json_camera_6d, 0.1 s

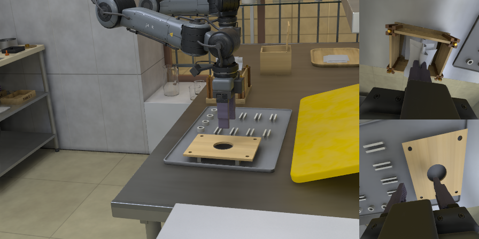R 129 -1 1255, 7 94 34, -32 34 -88, 62. L 179 -220 1685, 7 94 34, -27 35 -90, 4. Base. Camera 523, -7 -94 -34
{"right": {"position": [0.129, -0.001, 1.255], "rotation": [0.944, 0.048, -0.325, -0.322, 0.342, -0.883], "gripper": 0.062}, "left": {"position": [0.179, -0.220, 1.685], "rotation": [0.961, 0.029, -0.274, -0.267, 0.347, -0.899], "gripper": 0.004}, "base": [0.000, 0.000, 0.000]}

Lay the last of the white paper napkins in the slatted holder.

{"right": {"position": [0.129, -0.001, 1.255], "rotation": [0.944, 0.048, -0.325, -0.322, 0.342, -0.883], "gripper": 0.062}, "left": {"position": [0.179, -0.213, 1.687], "rotation": [0.961, 0.029, -0.275, -0.267, 0.348, -0.899], "gripper": 0.000}, "base": [0.000, 0.000, 0.000]}
